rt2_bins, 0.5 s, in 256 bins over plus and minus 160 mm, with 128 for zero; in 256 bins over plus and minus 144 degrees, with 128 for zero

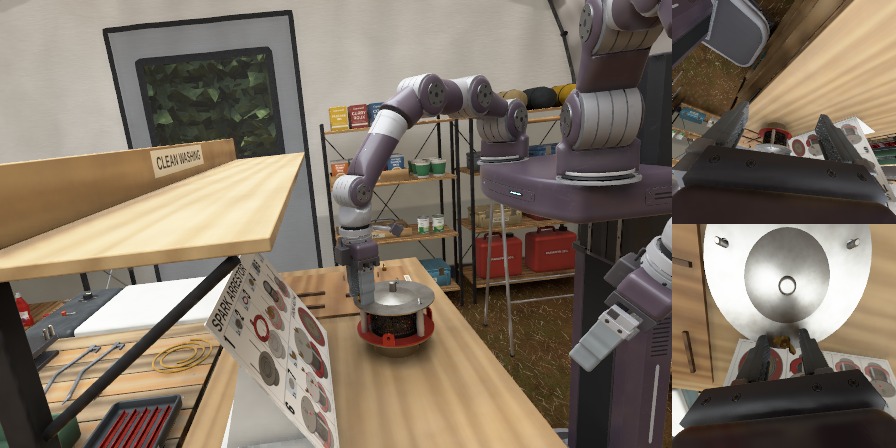R 498 93 919, 1 -1 -100, -37 93 -1, 42. L 212 437 968, 24 -43 -87, 86 50 -1, 94. Base. Camera 554 886 1271, -2 -97 -23, -99 5 -10

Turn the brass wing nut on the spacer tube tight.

0 128 129 128 128 128 185 141 128 128 128 128 128 128 0 128 128 128
